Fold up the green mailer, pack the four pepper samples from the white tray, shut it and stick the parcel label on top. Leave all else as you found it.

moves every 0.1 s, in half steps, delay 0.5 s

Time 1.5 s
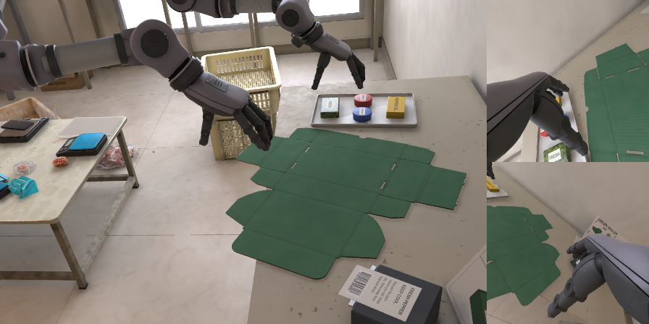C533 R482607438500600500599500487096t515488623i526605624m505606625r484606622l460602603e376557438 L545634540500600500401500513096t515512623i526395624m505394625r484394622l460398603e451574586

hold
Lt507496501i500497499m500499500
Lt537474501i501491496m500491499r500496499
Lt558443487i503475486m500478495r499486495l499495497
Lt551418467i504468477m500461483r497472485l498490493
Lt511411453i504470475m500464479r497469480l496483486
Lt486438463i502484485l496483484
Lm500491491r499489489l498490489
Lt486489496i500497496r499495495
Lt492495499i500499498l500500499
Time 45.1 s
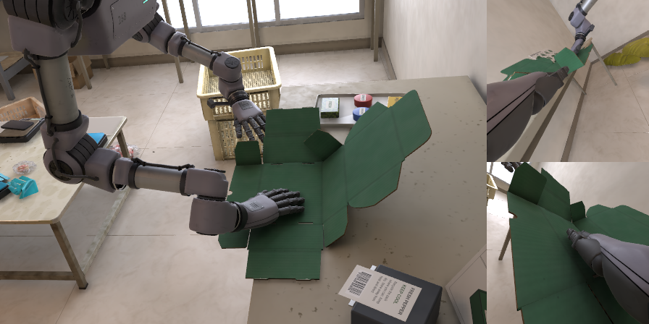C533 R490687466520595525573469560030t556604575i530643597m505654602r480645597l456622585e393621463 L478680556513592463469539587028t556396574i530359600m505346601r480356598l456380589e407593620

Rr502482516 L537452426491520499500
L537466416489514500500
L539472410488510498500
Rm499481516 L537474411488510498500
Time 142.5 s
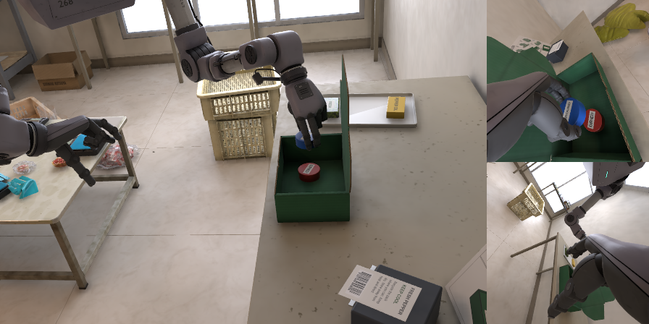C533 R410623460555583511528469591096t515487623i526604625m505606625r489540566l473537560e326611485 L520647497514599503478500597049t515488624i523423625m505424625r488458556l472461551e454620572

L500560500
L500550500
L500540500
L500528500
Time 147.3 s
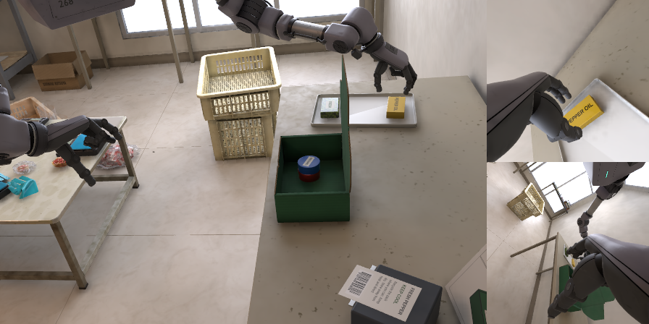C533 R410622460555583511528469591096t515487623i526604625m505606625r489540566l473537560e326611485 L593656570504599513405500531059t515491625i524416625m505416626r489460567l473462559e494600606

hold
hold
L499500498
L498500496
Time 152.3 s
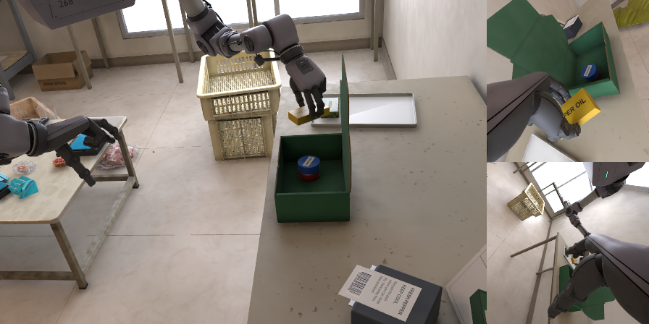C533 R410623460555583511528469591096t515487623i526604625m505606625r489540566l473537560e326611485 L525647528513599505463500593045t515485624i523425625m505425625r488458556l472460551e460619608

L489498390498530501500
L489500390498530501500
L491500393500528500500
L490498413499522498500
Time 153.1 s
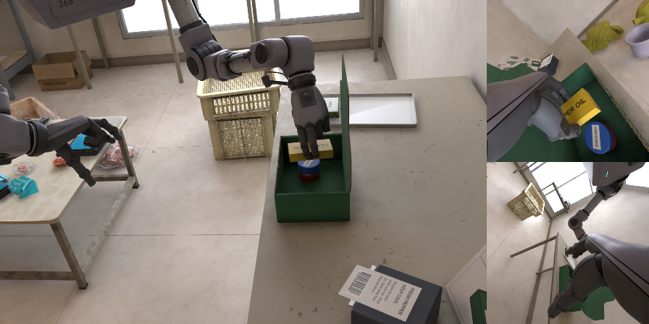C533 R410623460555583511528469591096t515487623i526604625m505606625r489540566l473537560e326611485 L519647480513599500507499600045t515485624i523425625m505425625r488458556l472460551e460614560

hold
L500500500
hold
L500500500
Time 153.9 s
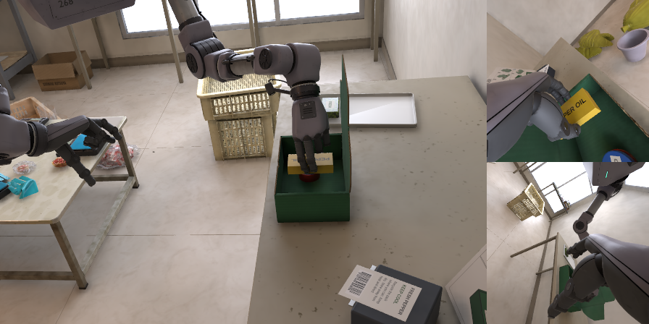C533 R410623460555583511528469591096t515487623i526604625m505606625r489540566l473537560e326611485 L519647473514599498513500599045t515485624i523425625m505425625r488458556l472460551e461610553

L500580500
L500562500
L500544500
L500528500
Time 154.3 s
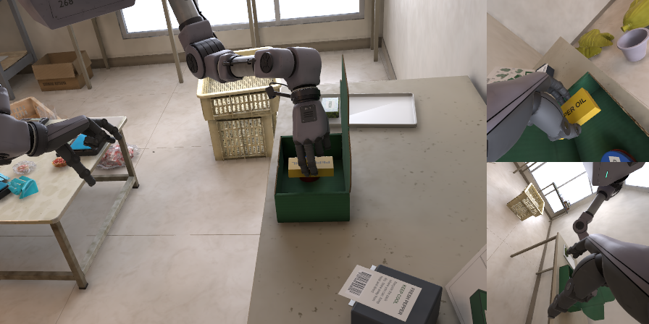C533 R410623460555583511528469591096t515487623i526604625m505606625r489540566l473537560e326611485 L519656473513599498513500599045t516485625i523425625m505425625r488457556l472460551e461610554

L500520500t500490499i500504500m500505499
Lt500497500i500501500m500502500
Lt500501500i500499500m500499500
hold
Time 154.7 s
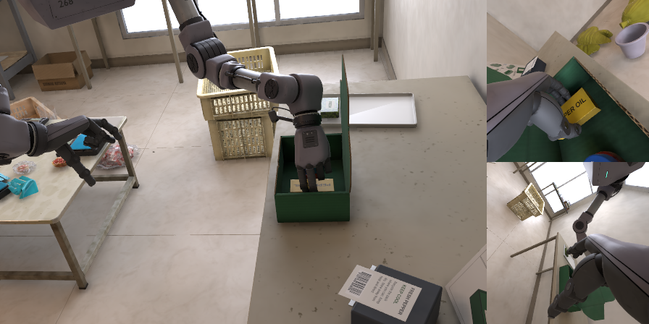C533 R410623460555583511528469591096t515487623i526604625m505606625r489540566l473537560e326611485 L519668473513599498513500599045t516485625i523425625m505425626r488457556l472460551e462610554

L500500500t500501500i500499500m500499500
Li500499500m500499500
Lt500503500i500497500m500497500
Lt500506500i501494500m500492500r500501503l500501502
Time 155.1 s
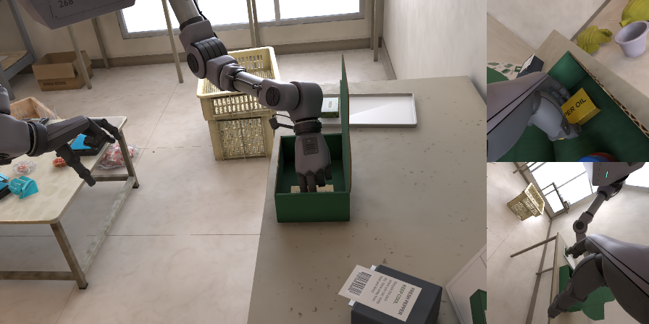C533 R410623460555583511528469591096t515487623i526604625m505606625r489540566l473537560e326611485 L519669473514599498513500599048t516487625i523423625m505424626r488457556l472460551e462610554

Lt500504500i501494500r500501505l500501504
Lr500501505l500501504
L500492500r500501505l500501505
L500456500t499499499r500501504l500501504
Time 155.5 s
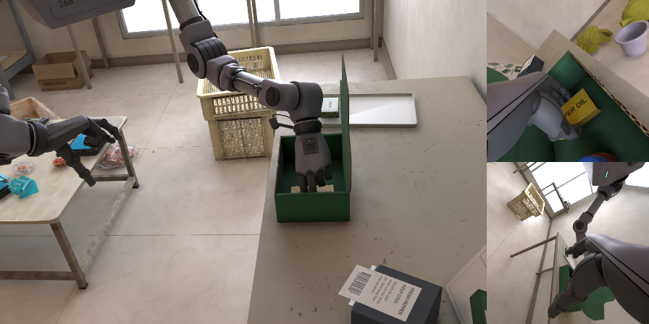C533 R410623460555583511528469591096t515487623i526604625m505606625r489540566l473537560e326611485 L519669473514599498513500599052t516488625i523421625m505422626r488457556l472460551e462610554

L501418502r500502504l500501503
L502400516500494500500t499499500
L504412537500486500500t500501500i500498500m500499499l500500501
L507444569502474499500t500505500i500495500m500495499r500500501
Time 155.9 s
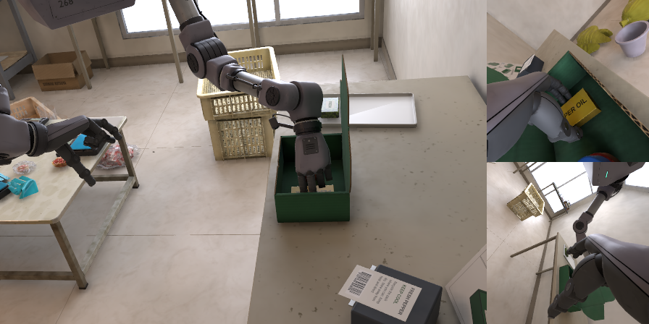C533 R410623460555583511528469591096t515487623i526604625m505606625r489540566l473537560e326611485 L519669473514599498513500599061t516492625i524416625m505415626r488458562l473462556e462610554

L507476590503466501500t500505500
L509496600501462502500
L511498601500462500500
L510500604500460500500i500499500
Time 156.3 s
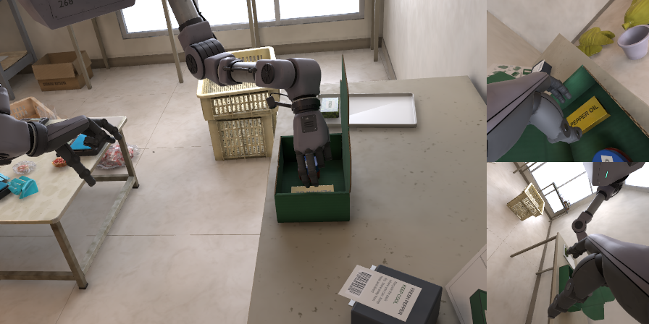C533 R410622460555583511528469591096t515487623i526604625m505606625r489540566l473537560e326611485 L519651477514599498508501600060t515491624i524416625m505415626r489460565l473462559e460612557

L510500602500462500500
L510500602500462500500
L510498604503462501500
L511498601503462501500
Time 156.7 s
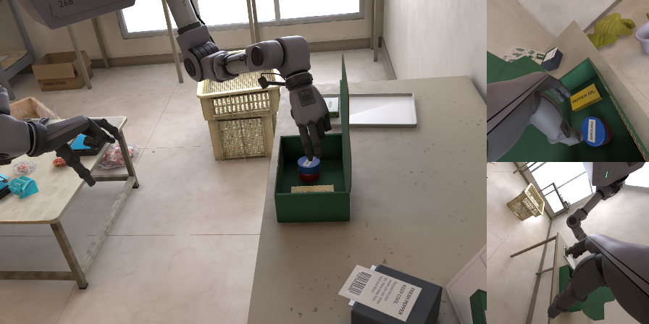C533 R410623460555583511528469591096t515487623i526604625m505606625r489540566l473537560e326611485 L521648496514599502483500599069t515496624i524411625m505411625r489460566l473462559e456619572

L511498601500462500500
L511500601500462500500
L511500601500462500500
L512500599500460500500
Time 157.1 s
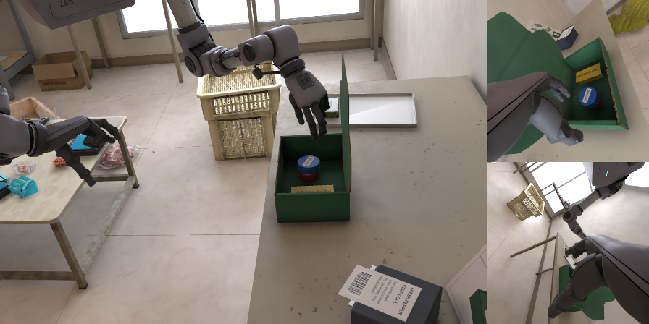C533 R410623460555583511528469591096t515487623i526604625m505606625r489540566l473537560e326611485 L524647520512599506454500589070t515496624i524411625m505411625r489460566l473462559e454622592

L514502598500460500500
L525510593502462499500
L537518591503462501500
L549524583500462500500
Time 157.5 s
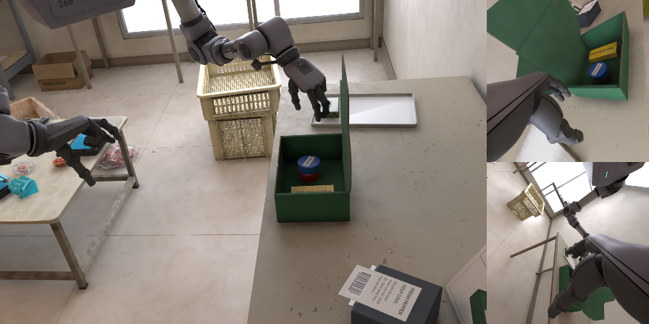C533 R410622460555583511528469591096t515487623i526604625m505606625r489540566l473537560e326611485 L526647541510599509431500573070t515496624i524411625m505411625r489460566l473462559e456619614

L555528581500462500500
L557530580500462500500
L554530577500462500500
L546526565500468500500
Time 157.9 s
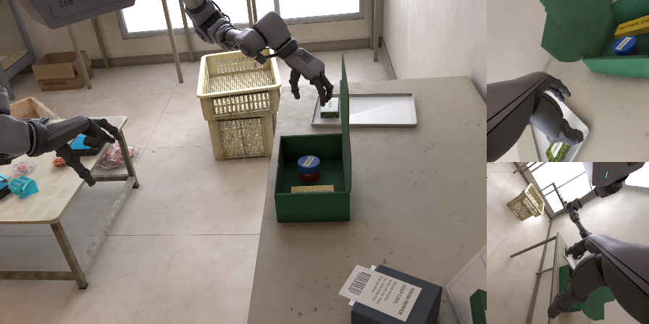C533 R410623460555583511528469591096t515487623i526604625m505606625r489540566l473537560e326611485 L531649558508599512416500554070t515496624i524411625m505411625r489460566l473462559e462609634

L532518547502476499500
L516510524
L505504507500496500500
hold
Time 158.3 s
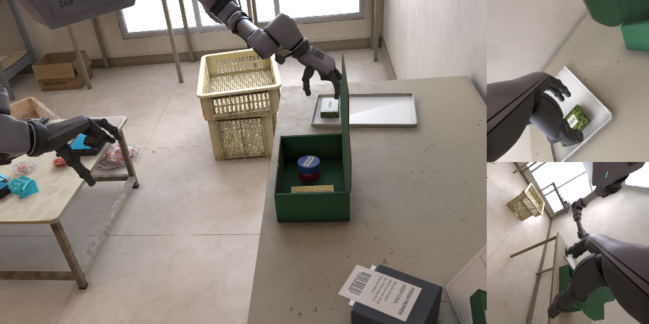C533 R410623460555583511528469591096t515487623i526604625m505606625r489540566l473537560e326611485 L542655575504599513405500530070t515496624i524411625m505411625r489460566l473462559e470598644

hold
L499520503
L498542505
L497554503
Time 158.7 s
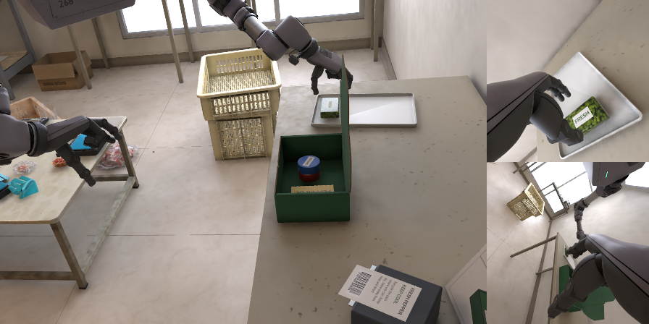C533 R410623460555583511528469591096t515487623i526604625m505606625r489540566l473537560e326611485 L547658581502599514402500519070t515496624i524411625m505411625r489460566l473462559e473596645

L498548501
L499538498
L500528500
L500516500
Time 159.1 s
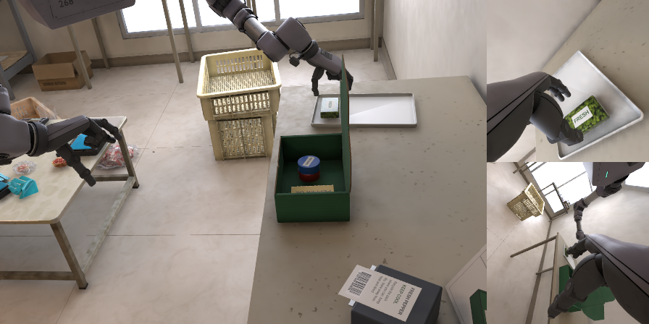C533 R410623460555583511528469591096t515487623i526604625m505606625r489540566l473537560e326611485 L546663582502599514402499519070t515496624i524411625m505411625r489460566l473462559e470599643

Lt501496500i500502500m500502500
Lt502492500i499506500m500505500
hold
Lt502492501i499506500m500505501
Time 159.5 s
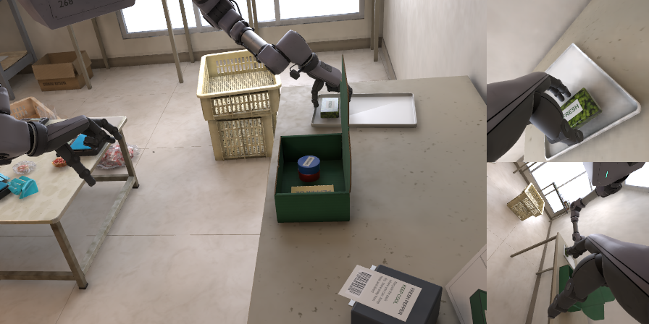C533 R410622460555583511528469591096t515487623i526604625m505606625r489540566l473537560e326611485 L547669581502599514402499519072t513498624i524411625m505411625r489460566l473462559e466604639

Li500505500m500505501
Lt502492501i500505500m500505500
Lt502493501i500505500m500505500
Li500505500m500505500
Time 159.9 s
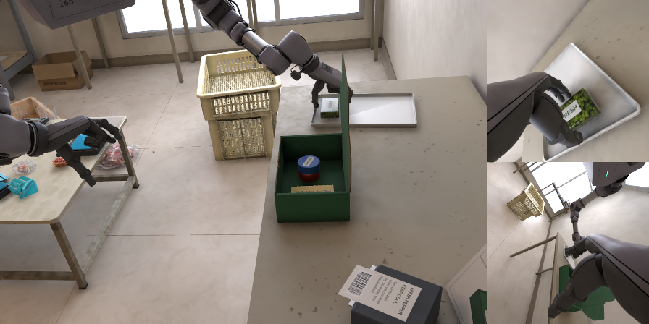C533 R410623460555583511528469591096t515487623i526604625m505606625r489540566l473537560e326611485 L546670581501599514402498519067t513497624i524416625m505414625r489460566l473462559e466604638

Li500505500m500505500
Li500505500m500505500
Lt502498500i500505500m500505500
Li500505500m500505500
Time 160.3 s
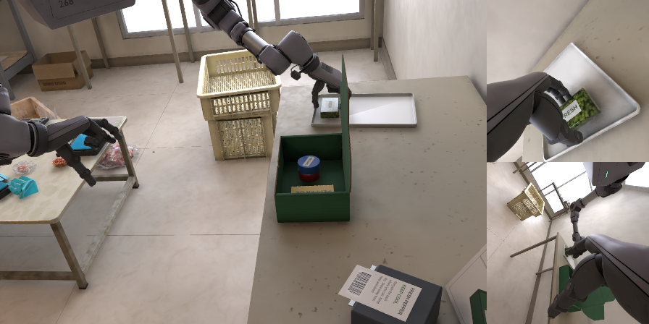C533 R410623460555583511528469591096t515487623i526604625m505606625r489540566l473537560e326611485 L547669581501599514402498519061t513497624i523421625m505420625r489460566l473462559e466604638

Li500505500m500505500
Li500500499m500506500
Lt502493501i500501500m500501500
Lt502488500i500503499m500502498r500500498l500500498
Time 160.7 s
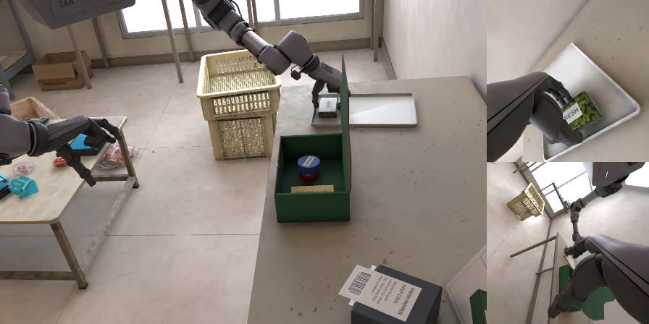C533 R410623460555583511528469591096t515487623i526604625m505606625r489540566l473537560e326611485 L547669581501599514402498519055t513497624i523428625m505427626r489460566l473462559e466604638

Lt502484500i500506499m500504497r500500497
Lt502484500m500505498l500500497
L497502503t502484500r500500497
L495464498500502496500m500505499r500500497l500500498
L488426487500506496500l500500498
L475414461498518496500i499506499m500506498r500500497l500500498
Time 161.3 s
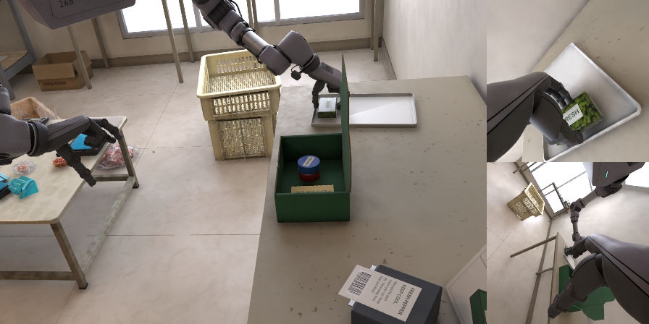C533 R410623460555583511528469591096t515487623i526604625m505606625r489540566l473537560e326611485 L547669581501599514402498519053t513497624i523430625m505429625r489460565l473462558e466604638

L458434435500530500500
L442454418500538500500t501486500r500499497l500499498
L440464412500540500500
L448470415500540500500
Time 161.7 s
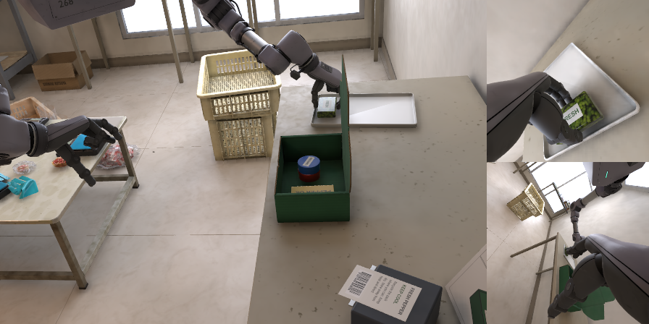C533 R409623460554583511528469591096t515487623i526604625m505606625r489540566l473537560e326611485 L545663580503599514402500521051t514495624i523429625m505429625r489460561l473462555e469600642

L453474411501540502500r500499498l500499498
L461480406499540503500
L470486400498540501500
L480492400500540500500
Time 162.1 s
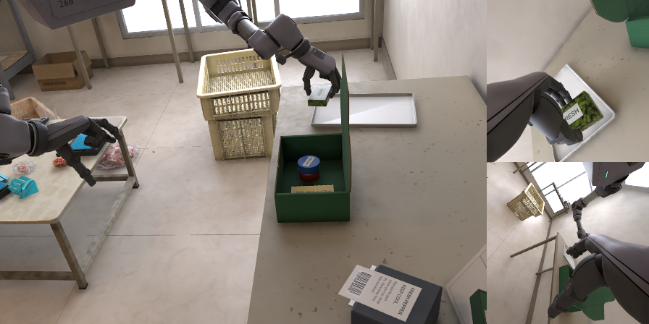C533 R410622460554583511528469591096t515487623i526604625m505606625r489540566l473537560e326611485 L537652568506599513408500540051t514495624i523429625m505429625r488459558l473462553e465604639

L486498398500540500500
L489500394500540500500
L491500393500540500500
L492500395500540500500
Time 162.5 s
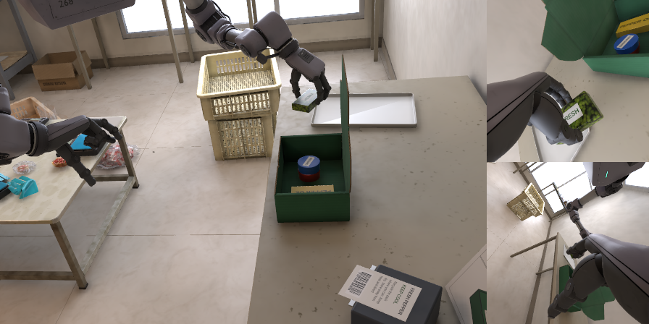C533 R410623460554583511528469591096t515487623i526604625m505606625r489540566l473537560e326611485 L527647547509599510426500567051t514495624i523429625m505429625r488458556l472461551e457616622

L492498395500540500500
L490498396498540501500
L489500394498540501500
L490500396500540500500
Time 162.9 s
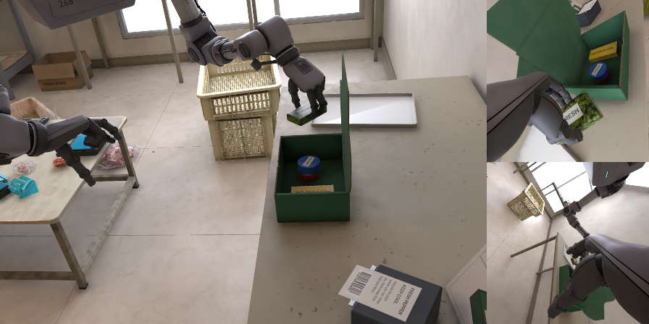C533 R410623460554583511528469591096t515487623i526604625m505606625r489540566l473537560e326611485 L524647525512599508447500585051t514495624i523429625m505429625r488458556l472461551e454622599

L490500398500540500500
L490498396500540500500t500486500r500499500l500499500
L490498398498538501500
L491498415497532499500
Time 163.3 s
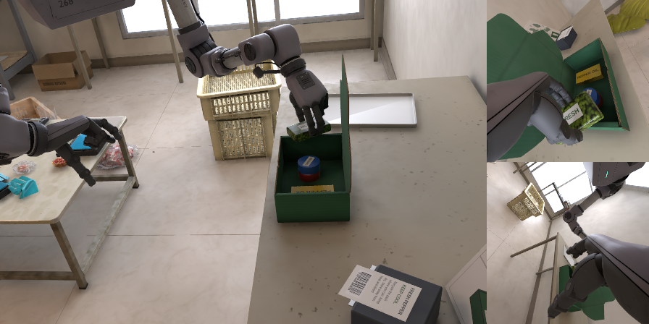C533 R410623460555583511528469591096t515487623i526604625m505606625r489540566l473537560e326611485 L522647503513599504474500597051t514495624i523429625m505429625r488458556l472461551e455620578

L494498438499524498500
L495500467500512500500
hold
hold
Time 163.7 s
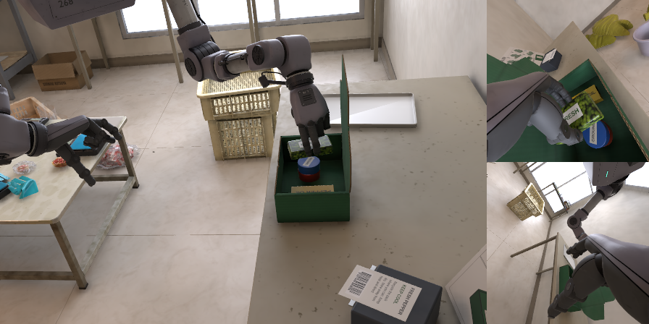C533 R410623460555583511528469591096t515487623i526604625m505606625r489540566l473537560e326611485 L520647482513599500502499600051t514495624i523429625m505429625r488458556l472460551e459614560

hold
hold
hold
L503500501
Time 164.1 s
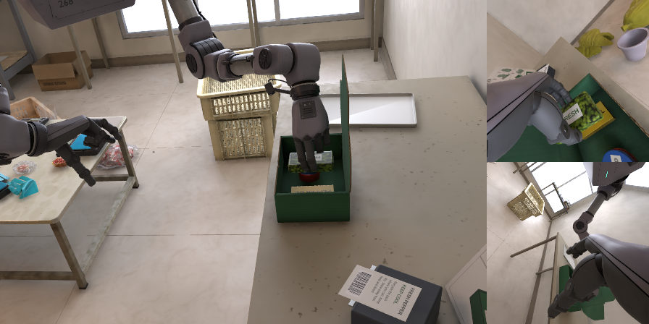C533 R410622460555583511528469591096t515487623i526604625m505606625r489540566l473537560e326611485 L519647473514599499513500599051t513495624i523429625m505429625r488457556l472460551e461610553

hold
hold
hold
L500520500
L500542500
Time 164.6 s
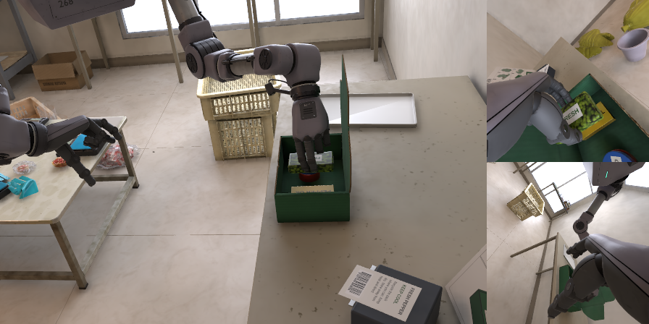C533 R410623460555583511528469591096t515487623i526604625m505606625r489540566l473537560e326611485 L519647473514599498513500599051t513495624i523429625m505429625r488457556l472460551e461610553

L501556502
L500554500
L500546500
L500538500
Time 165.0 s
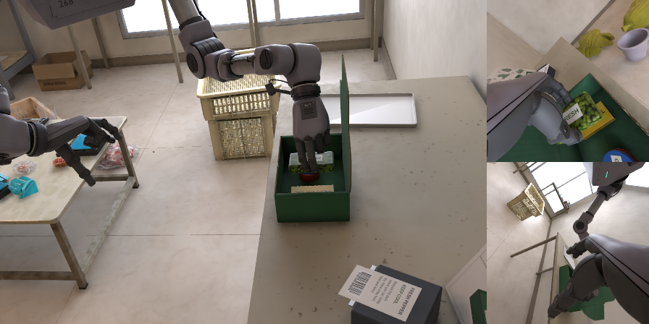C533 R410623460555583511528469591096t515487623i526604625m505606625r489540566l473537560e326611485 L519647473514599498513500599051t513495624i523429625m505429625r488457556l472460551e461610553

L500528500
L500520500t501490500i500505499m500505499
L500510500t500497500i500502500m500502500
Lt500501500i500499500m500499500
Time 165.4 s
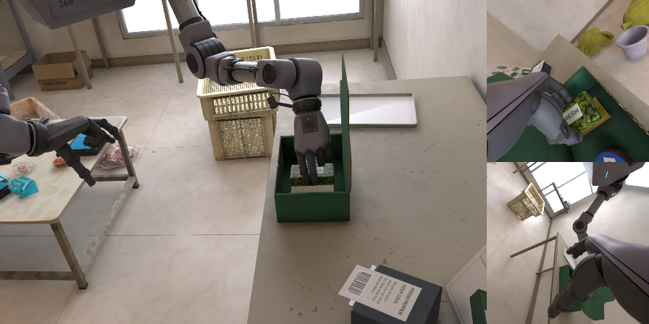C533 R410623460555583511528469591096t515487623i526604625m505606625r489540566l473537560e326611485 L519659473513599499513500599051t513495624i523429625m505429625r488457556l472460551e461610554

L500500500
Li500499500m500499500
Lt500501500i500499500m500499500
Lt500503500i500497500m500497500
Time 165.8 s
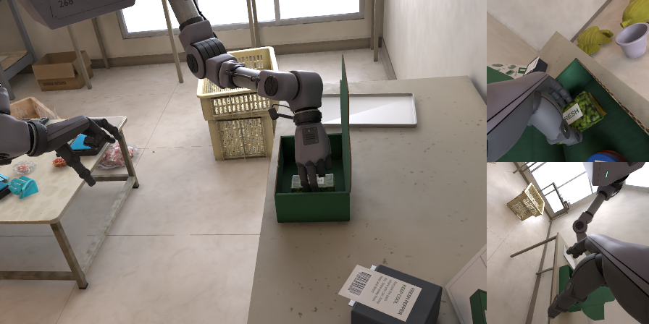C533 R410623460555583511528469591096t515487623i526604625m505606625r489540566l473537560e326611485 L519664473514599498513500599051t513495624i523429625m505428625r488457556l472460551e461610554

Lt501506500i501492500m500492500r500501503l500501502
Lt501507500i501486500m500486500r500502506l500501504
Lt501503500i501486500m500486500r500503507l500501504
Lt501499501r500501506l500501505
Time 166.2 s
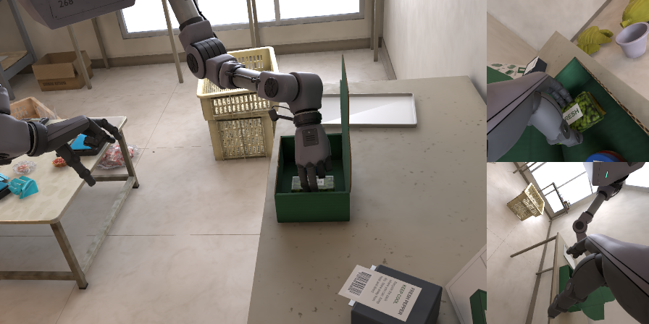C533 R410623460555583511528469591096t515487623i526604625m505606625r489540566l473537560e326611485 L519664474514599498513500599055t513497624i523427625m505427626r488457556l472460551e461610554

Lt501497501r500500504l500501504
Lt501497500r500500503l500501503
Lt501497500l500501502
Lt500497500
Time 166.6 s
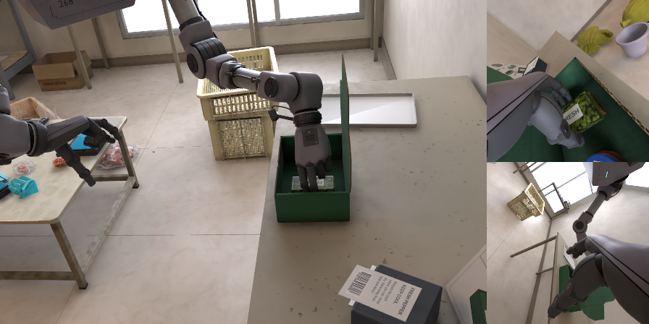C533 R410623460555583511528469591096t515487623i526604625m505606625r489540566l473537560e326611485 L519664473514599498513500599075t514504624i524414626m505414626r489460561l472461554e461610554

Lt500497500
Lt500497500
hold
L500492500
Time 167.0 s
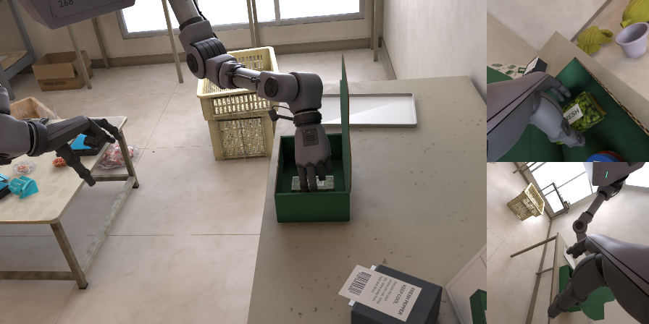C533 R410623460555583511528469591096t515487623i526604625m505606625r489540566l473537560e326611485 L519664473514599498513500599073t515498625i524410625m505410626r489460566l473462559e461610554

L498456501
L497418503497504499500
L486406514493520499500
Rt500502501i500498501m500498500 L476422525487536501500i500501500m500502500
Rt500505502i499495501m500495500 L469442534483546501500t500496500i500505500m500505500
Rt500508501i499492500m500492500 L467460535483548501500
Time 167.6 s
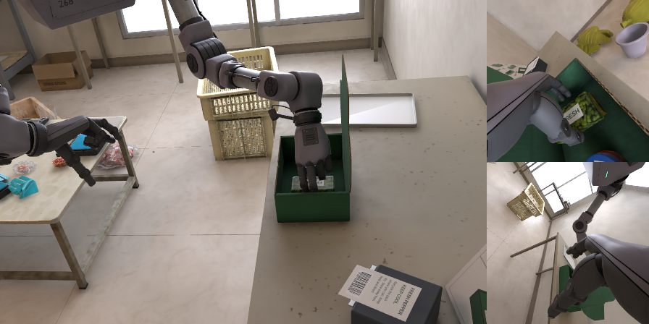C533 R410623460555583511528469591096t515487623i526604625m505606625r489540566l473537560e326611485 L519658474514599498513500599071t515497625i524410625m505410626r489460566l473462559e461611554

Rt500510501i499490500m500490500 L465466536483548501500t500496500
Rt500512500i499490499m500489500 L465470536481548501500t500499500i500501500
Ri499490500m500489500 L467470535481548501500t500495500i500503500m500503499r500500499l500500499
Ri500496500m500494500 L465470536481550501500t500498500i500501500m500500499r500500501l500500501
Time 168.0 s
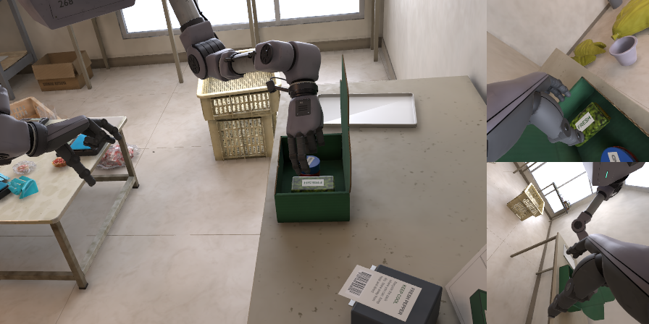C533 R410623460555583511528469591096t515490624i525600626m505603625r489540566l473537560e326611485 L514643478513598485537509593067t515495625i524413625m505413626r489460566l473462559e463613560

Rt500502498i500496500m500495500 L466470533483550501500t500497500i500502500m500502500r500499500l500500501
Rm500496500 L467472535483550501500t500501500i500498500m500499501r500500501l500500501
Rt500501500i500500499m500499500 L467472535481548501500
Rt500508500i500496500m500496499r500500499l500500499 L467472535481548501500m500499500
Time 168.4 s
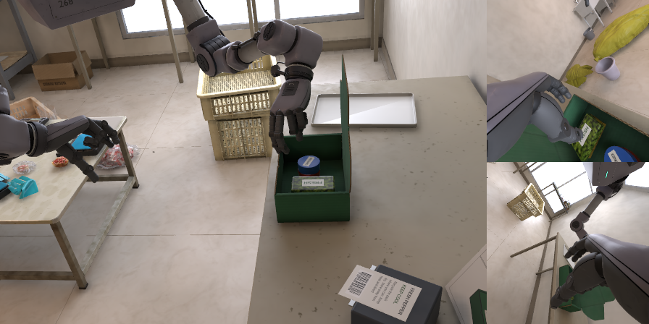C533 R410623460555583511528469591069t515504625i524587625m505590625r489540566l473537560e326611485 L507636485506595470565519573060t515491625i524416625m505416625r489460566l473462559e468615570

Rt500503500i500500501m500499500r500499500l500501500 L467472535483550501500
Rt500505500i500498500m500498500r500500499l500501500 L468470533484550502500
Rt500499500i500501500m500501500r500500501l500500501 L468470533482548503500
L467472531483546501500
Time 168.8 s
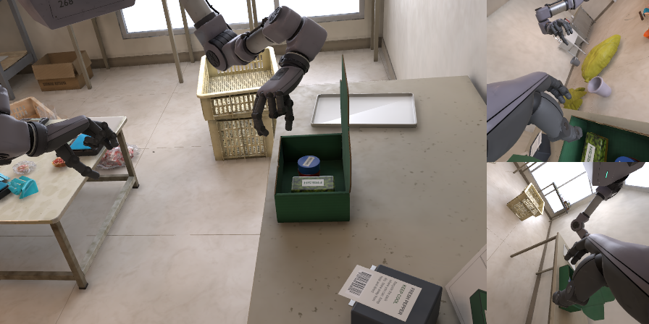C533 R410623460555583511528469591065t515505624i524585625m505586625r489540566l473537560e326611485 L500631491495591459584526548060t515491625i524415625m505416626r489460566l473462560e474614577

L479484522489530500500
hold
L500500500
Rr500500499
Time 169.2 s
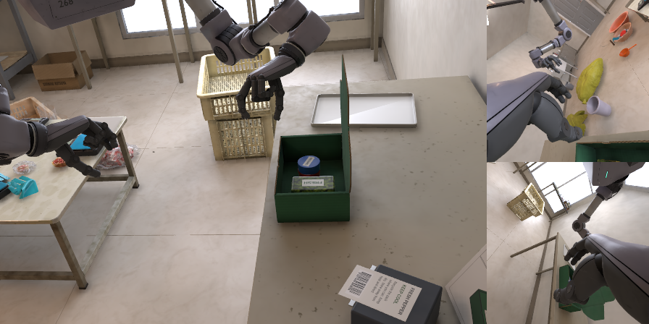C533 R410623460555583511528469591059t515510624i524584625m505585625r489540566l473538560e326611485 L492624499478585452595530509061t515491625i524415625m505415625r489460567l473462560e478612580

hold
hold
hold
R499500498 L499500498
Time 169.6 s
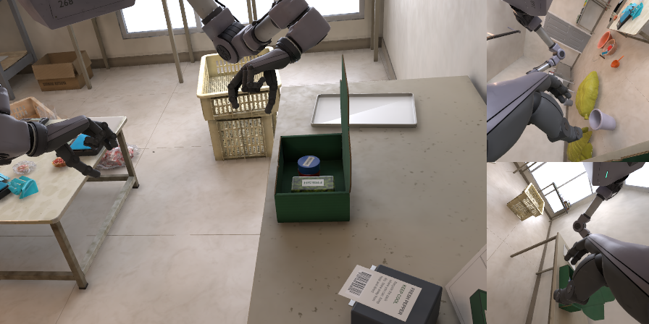C533 R410623460555583511528469591061t515509624i524584625m505585625r489540566l473538560e326611485 L490622500473583451595530499061t515491625i524415625m505415625r489460567l473462560e479611581

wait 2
L500500500500502500500
hold
B502499503
B505496510
B510492521
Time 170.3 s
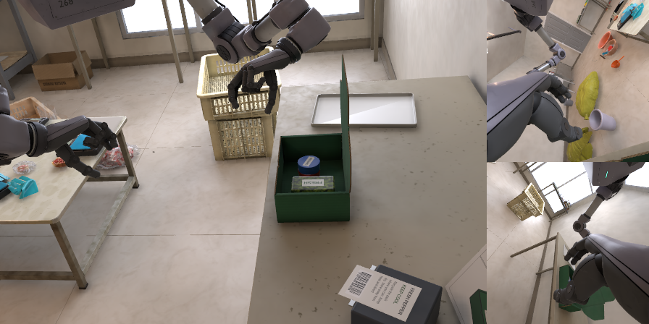C533 R410623460555583511528469591061t515509624i524584625m505585625r489540566l473538560e326611485 L489622500473583451595530499061t515491625i524415625m505415625r489460567l473462560e479611580

R501498497 B516487533
B523483544
L501498497 B527479553
B531477561
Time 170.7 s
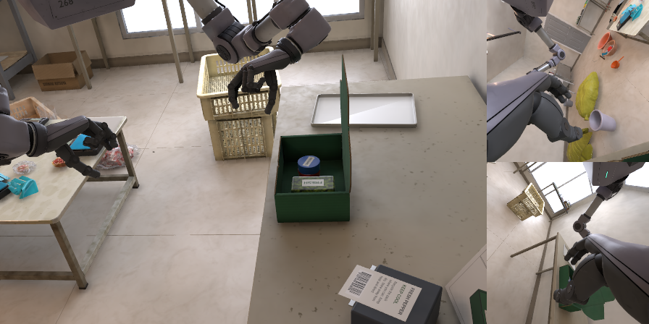C533 R411623459554583512527469591061t515509624i524584625m505585625r489540566l473538560e326611483 L490622501473583451595530500061t515491625i524415625m505415625r489460567l473462560e479611580

B536474570
B539472576
B541471580
B542470583
